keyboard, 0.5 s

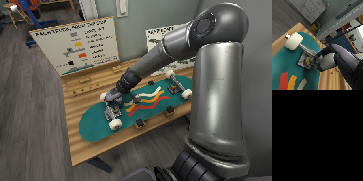R -103 511 307, 0 100 0, -98 0 -18, 8, tips 12 25 104, 13 53 106, 5 38 53, -9 36 47. Base. Head -25 52. Camera 636, 0 79 62, 100 0 0

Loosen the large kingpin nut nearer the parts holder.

> d1 r1 e53 z7 thumb 0 -3 0 index 0 5 0 middle 0 -2 3 ring 0 -1 4
